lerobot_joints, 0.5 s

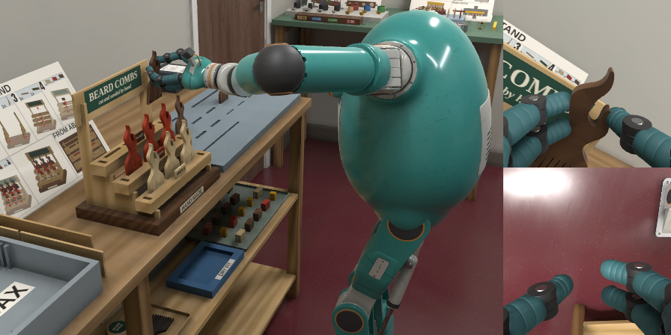R joints -3 59 -74 90 7 -31 -15, 19 -390 492, 2 -1 -100, 0 100 -1, 21, tips 0 -20 146, 12 18 146, -12 18 146. L joints 85 94 -90 135 -16 -58 -123, 535 291 1164, 100 -8 1, -7 -85 53, 25, tips 0 23 145, 12 -19 146, -12 -20 147. Torso joints 488. Base. Camera -241 1543 1586, 35 -83 -43, -92 -39 -1
{"right_j1.pos": -3.3, "right_j2.pos": 59.5, "right_j3.pos": -73.6, "right_j4.pos": 90.4, "right_j5.pos": 6.6, "right_j6.pos": -31.2, "right_j7.pos": -14.9, "right_grip.pos": 17, "right_thumb_x.pos": 0.0, "right_thumb_y.pos": -19.6, "right_thumb_z.pos": 145.7, "right_index_x.pos": 11.5, "right_index_y.pos": 18.4, "right_index_z.pos": 146.5, "right_middle_x.pos": -11.5, "right_middle_y.pos": 18.4, "right_middle_z.pos": 146.5, "left_j1.pos": 85.0, "left_j2.pos": 93.6, "left_j3.pos": -90.2, "left_j4.pos": 135.3, "left_j5.pos": -15.6, "left_j6.pos": -57.6, "left_j7.pos": -123.1, "left_grip.pos": 20, "left_thumb_x.pos": 0.0, "left_thumb_y.pos": 23.0, "left_thumb_z.pos": 145.3, "left_index_x.pos": 11.5, "left_index_y.pos": -19.5, "left_index_z.pos": 146.4, "left_middle_x.pos": -11.5, "left_middle_y.pos": -19.6, "left_middle_z.pos": 146.8, "t1.pos": 488.4, "forward.pos": 0.0, "left.pos": 0.0, "turn_left.pos": 0.0}

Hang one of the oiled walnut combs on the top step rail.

{"right_j1.pos": -3.2, "right_j2.pos": 59.5, "right_j3.pos": -73.6, "right_j4.pos": 90.4, "right_j5.pos": 6.6, "right_j6.pos": -31.2, "right_j7.pos": -14.9, "right_grip.pos": 17, "right_thumb_x.pos": 0.0, "right_thumb_y.pos": -19.6, "right_thumb_z.pos": 145.7, "right_index_x.pos": 11.5, "right_index_y.pos": 18.3, "right_index_z.pos": 146.4, "right_middle_x.pos": -11.5, "right_middle_y.pos": 18.3, "right_middle_z.pos": 146.4, "left_j1.pos": 72.2, "left_j2.pos": 104.9, "left_j3.pos": -88.8, "left_j4.pos": 122.2, "left_j5.pos": -46.2, "left_j6.pos": -44.2, "left_j7.pos": -93.1, "left_grip.pos": 8, "left_thumb_x.pos": 0.0, "left_thumb_y.pos": 13.8, "left_thumb_z.pos": 142.2, "left_index_x.pos": 11.5, "left_index_y.pos": -13.3, "left_index_z.pos": 144.4, "left_middle_x.pos": -11.5, "left_middle_y.pos": -11.4, "left_middle_z.pos": 144.6, "t1.pos": 488.4, "forward.pos": 0.0, "left.pos": 0.0, "turn_left.pos": 0.0}
